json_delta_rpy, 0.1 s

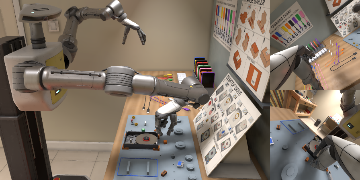R 637 -162 59, -3 -1 -100, -97 -22 3, 6, tips 16 34 134, 17 67 135, 7 47 80, -11 43 71. L 451 419 336, 0 0 -100, -100 0 0, 104, tips 9 10 133, 25 -112 135, 6 -113 135, -11 -113 131. Base. Camera 605 -1133 662, -9 92 -38, 100 9 -2

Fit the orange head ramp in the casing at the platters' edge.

{"right": {"grip": 0.09}}
